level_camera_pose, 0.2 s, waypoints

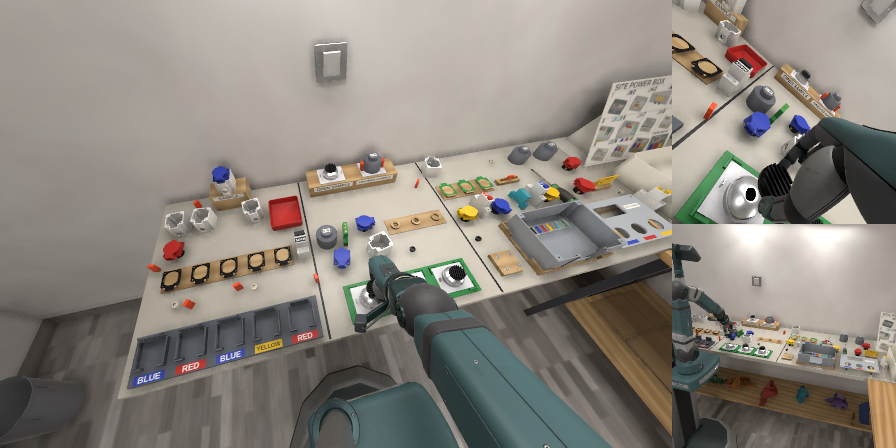R 94 526 188, 0 100 0, -12 0 99, 23, tips 15 19 124, 15 70 126, 7 44 63. Base. Head 76 55. Camera 633, 0 82 57, 100 0 0
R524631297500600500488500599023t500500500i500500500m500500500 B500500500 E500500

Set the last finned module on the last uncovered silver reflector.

R523640297500600500488500599008t501508499i501490498
